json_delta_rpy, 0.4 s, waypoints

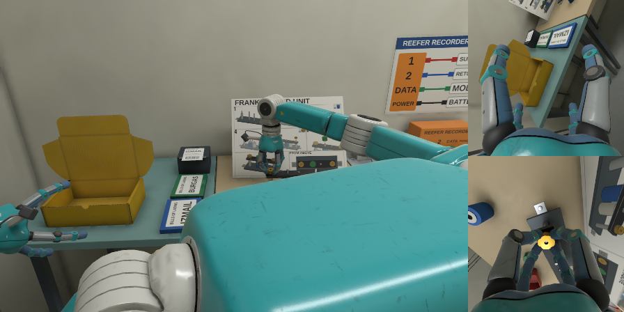R 618 -153 78, 0 0 -100, 14 -99 0, 20, tips 0 -16 123, 17 0 122, 0 17 122, -16 0 123. L 373 426 182, 69 -62 -37, -71 -68 -19, 126, tips 0 73 123, 73 0 123, 0 -73 123, -73 0 123. Base. Camera -232 238 532, 88 -27 -40, -31 -95 -3

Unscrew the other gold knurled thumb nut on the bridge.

{"right": {"position": {"x": 2.1, "y": -0.5, "z": 1.5}, "rotation": {"roll": -0.2, "pitch": 0.3, "yaw": 52.1}, "grip": 0.04, "thumb": {"thumb_x": 0.0, "thumb_y": 15.0, "thumb_z": -7.6}, "index": {"index_x": -18.6, "index_y": 0.0, "index_z": -10.2}, "middle": {"middle_x": 0.0, "middle_y": -20.2, "middle_z": -11.3}, "ring": {"ring_x": 20.4, "ring_y": 0.0, "ring_z": -11.5}}, "left": {"position": {"x": 0.5, "y": 0.0, "z": 0.0}}, "base": {"forward": -0.1, "left": 0.0, "turn_left": 0.0}}
